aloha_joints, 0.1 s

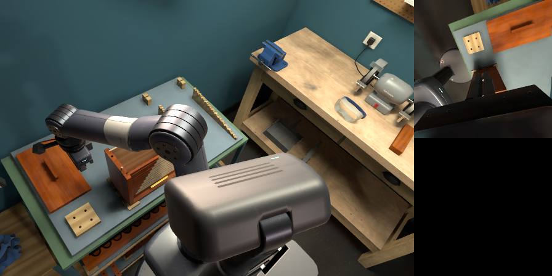R joints -26 26 84 0 69 -64, 454 195 324, 0 1 -100, 100 0 0, 7. Torso joints 580. Base. Camera -57 300 1146, 35 -50 -79, -66 -73 17
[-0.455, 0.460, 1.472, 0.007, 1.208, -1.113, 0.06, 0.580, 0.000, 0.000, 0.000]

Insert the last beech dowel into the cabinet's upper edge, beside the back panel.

[-0.343, 0.430, 1.518, 0.001, 1.192, -1.223, 0.00, 0.580, 0.000, 0.000, 0.000]
